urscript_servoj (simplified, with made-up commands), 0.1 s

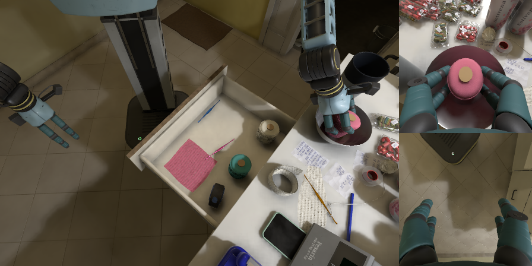R joints 98 56 -121 124 79 -67 24, 373 -200 151, 0 0 -100, 71 71 0, 112, tips 19 -66 131, 19 66 131, -19 66 131, -19 -66 131. L joints 72 90 -93 96 -137 62 0, 448 639 204, 29 59 -75, 90 -43 1, 46, tips 18 31 130, 19 -31 131, -19 -32 131, -19 31 131. Torso joints 705. Camera 708 225 726, -44 2 -90, 7 100 -1
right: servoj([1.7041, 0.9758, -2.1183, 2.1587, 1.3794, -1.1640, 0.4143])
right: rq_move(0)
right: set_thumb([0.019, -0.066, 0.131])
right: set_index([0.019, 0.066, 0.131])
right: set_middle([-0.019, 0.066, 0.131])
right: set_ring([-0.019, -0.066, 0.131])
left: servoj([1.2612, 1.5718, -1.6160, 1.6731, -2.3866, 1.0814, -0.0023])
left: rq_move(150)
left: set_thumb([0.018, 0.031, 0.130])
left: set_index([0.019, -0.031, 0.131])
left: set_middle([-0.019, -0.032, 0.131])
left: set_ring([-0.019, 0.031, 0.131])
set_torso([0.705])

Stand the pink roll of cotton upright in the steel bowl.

right: set_middle([-0.019, 0.066, 0.132])
left: servoj([1.2612, 1.5713, -1.6160, 1.6718, -2.3851, 1.0806, -0.0035])
left: rq_move(154)
left: set_thumb([0.018, 0.032, 0.130])
left: set_index([0.019, -0.032, 0.131])
left: set_middle([-0.019, -0.033, 0.131])
left: set_ring([-0.019, 0.032, 0.131])
